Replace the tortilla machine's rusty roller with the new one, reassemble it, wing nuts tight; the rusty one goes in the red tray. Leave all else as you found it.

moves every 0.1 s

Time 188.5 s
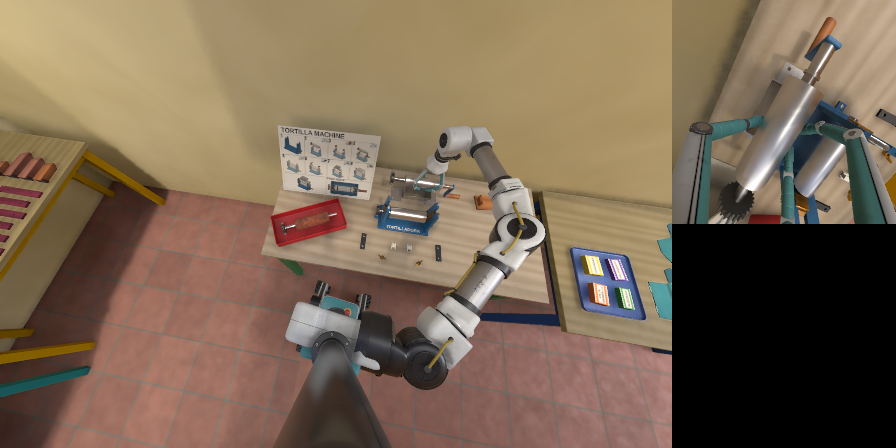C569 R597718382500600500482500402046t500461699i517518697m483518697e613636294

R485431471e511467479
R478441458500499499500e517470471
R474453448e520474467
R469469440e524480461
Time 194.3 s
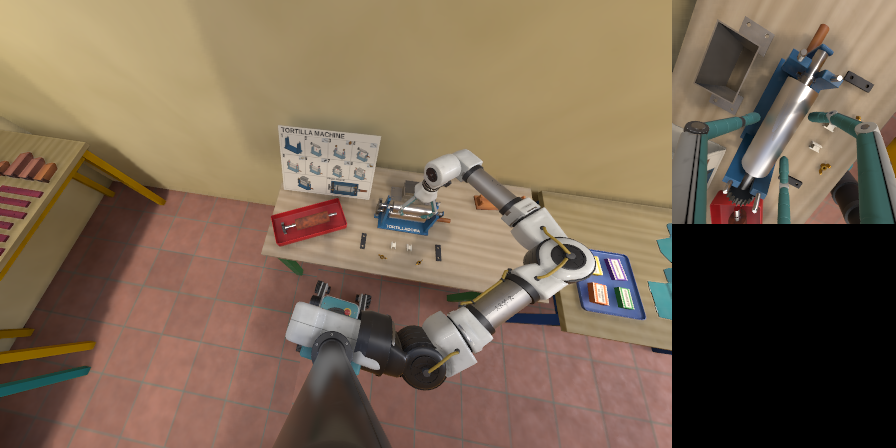C569 R582717352502600500483501401083t500452700i542524700m458524700e626628277

R492460486500478500500t500512500i490494500m510494500
R487469475500469500500t500512500i489494500m511494500
R483481464500465500500t500512500i489494500m511494500
R480493459500463500500t500503499i496498499m504498499
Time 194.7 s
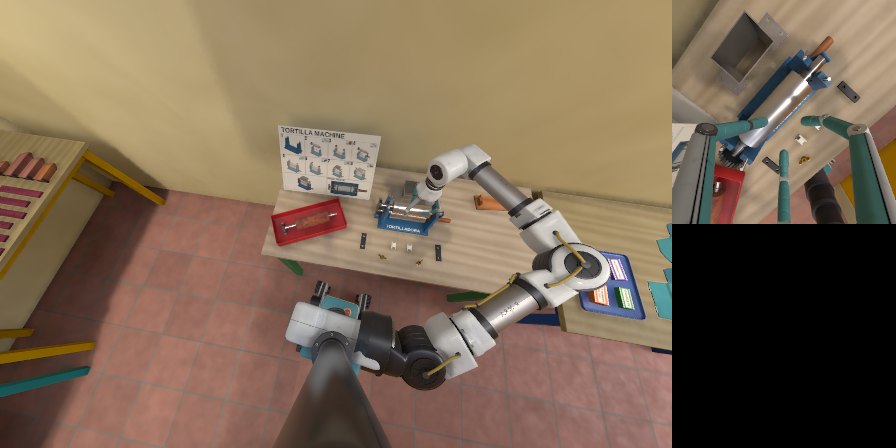C569 R579707346501600501511501401054t500467700i530517700m470517700e628625272

R480503458499463500500t500505499i494496499m506496499
R481511461499462500500t500502500i497498500m503498500e511508484
R482517464499463500500t500505499i495497499m505497499e510509486
R484524468499462500500t500500501i500500501m501500500e509511489
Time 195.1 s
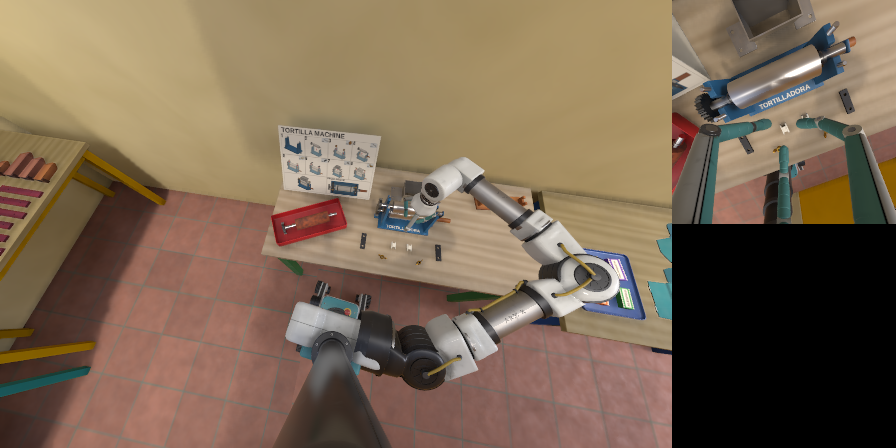C569 R573709334501600501550501413043t500472699i524514699m476514699e631627267

R486530471499463500500
R487536476499462501500t500499501i501501501
R489541480500463501500
R491548484500463501500
